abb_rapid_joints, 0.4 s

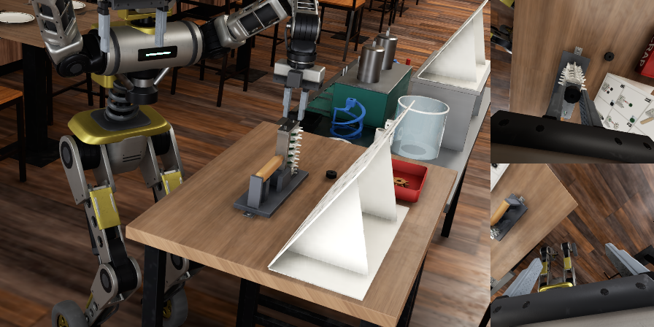R joints 152 25 -137 59 -39 110 -160, 445 -260 365, 0 0 -100, 0 -100 0, 110. L joints 130 22 -125 75 -50 85 163, 506 145 175, 0 0 -100, 84 54 0, 26. Torso joints 319. Base. Camera 1616 -908 741, -70 58 -42, 60 79 10
T_ROB_R: MoveAbsJ [152.3,25.2,-136.7,59.1,-39.1,110.1,-160.5], vmax, fine, tool0;
T_ROB_R: g_MoveTo 110.0;
T_ROB_L: MoveAbsJ [129.8,21.8,-125.0,75.0,-50.3,85.2,162.6], vmax, fine, tool0;
T_ROB_L: g_MoveTo 25.7;
Set_torso [319.4];
Set_base [0.0,0.0,0.0];

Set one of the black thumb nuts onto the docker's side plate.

T_ROB_L: MoveAbsJ [127.3,23.2,-121.1,75.3,-53.8,86.6,141.8], vmax, fine, tool0;
T_ROB_L: g_MoveTo 13.8;
Set_base [0.2,-0.1,0.0];
